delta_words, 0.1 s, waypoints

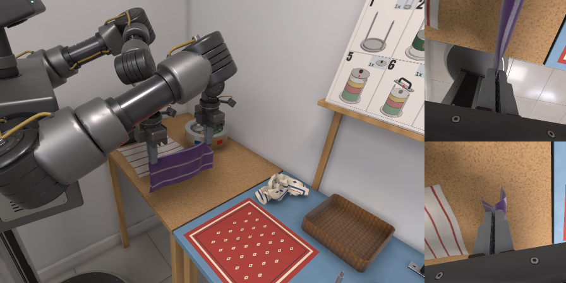R 7 448 798, 0 100 0, 63 0 -78, 3. L -162 448 662, 0 100 0, 63 0 -78, 3. Base. Camera 1418, 2 49 87, 100 -5 0

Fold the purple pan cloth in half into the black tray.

R left 1 away 2 tipaway 0 open 2 L down 1 open 3 B500500571
